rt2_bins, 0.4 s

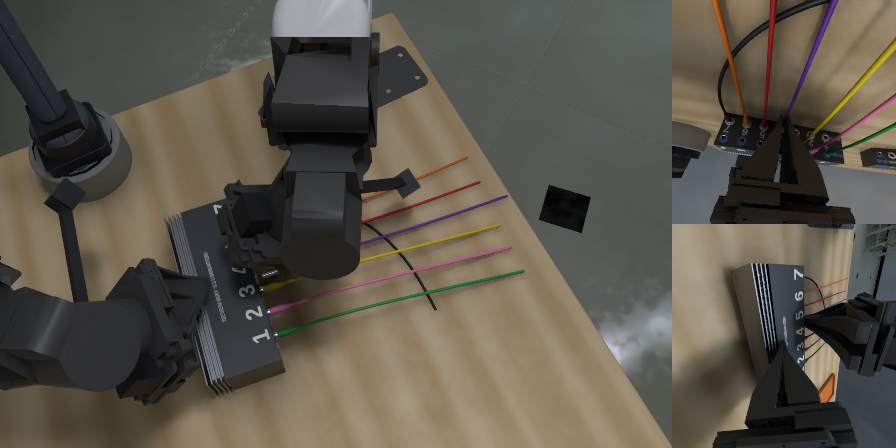R 224 58 58, 1 69 -72, -1 72 69, 0. L 232 146 20, -8 -51 -86, 99 -14 -1, 5. Camera 496 88 643, -41 17 -90, 47 88 -4

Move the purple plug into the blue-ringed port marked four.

0 128 128 128 128 128 128 255 135 129 134 120 123 128 255
